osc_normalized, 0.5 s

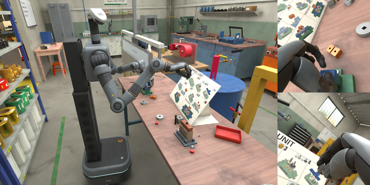R 606 -341 1118, 63 -13 -77, 75 -16 64, 0, tips 16 41 123, 24 52 125, 6 50 124, -13 41 61. L 437 41 884, -1 -1 -100, -62 79 0, 6, tips 28 -31 107, 25 -63 109, 6 -44 75, -13 -40 67. Base. Camera 149 -1239 1485, 14 89 -44, 99 -17 -3

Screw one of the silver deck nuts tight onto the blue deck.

[0.004, 0.007, -0.003, 0.000, 0.000, 0.000, 1.00, 0.000, 0.000, 0.000, 0.000, 0.000, 0.000, 0.000, 0.000, 0.000, 0.000, 0.000, 0.000, -0.085, -0.051, 0.000, 0.000, 0.000, 0.000, 0.84, -0.008, 0.003, 0.000, 0.000, 0.000, 0.000, 0.000, 0.000, 0.000, 0.000, 0.000, 0.000, 0.006, 0.000, 0.005]
